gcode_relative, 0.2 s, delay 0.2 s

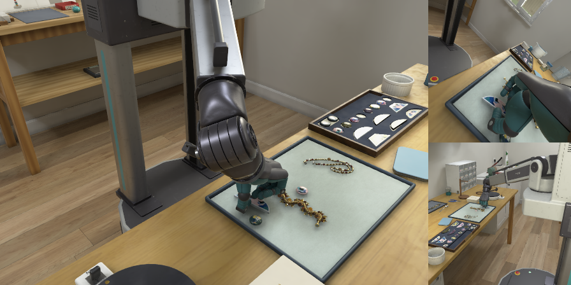R 547 -290 758, 0 4 -100, -17 98 4, 12, tips 17 26 104, 17 70 106, 6 36 87, -9 31 78, -18 32 70. Base. Camera 895 -716 1234, -62 57 -53, 67 74 0

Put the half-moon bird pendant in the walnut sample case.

G91 G1 X-0.1 Y0.3 Z-0.9 A0.0 B0.0 C0.0 S12.1
